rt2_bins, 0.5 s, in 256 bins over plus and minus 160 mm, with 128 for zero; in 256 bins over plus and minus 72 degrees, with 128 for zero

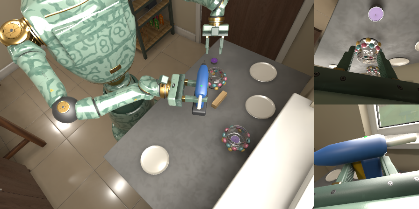R 568 175 1036, 73 69 0, 69 -73 0, 51. L 360 427 909, 38 -37 -85, 74 67 4, 50. Base. Camera 852 -113 1625, -50 19 -84, 57 81 -16

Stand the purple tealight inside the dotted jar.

0 128 128 128 128 128 128 140 117 147 125 161 157 102 117 128 128 128
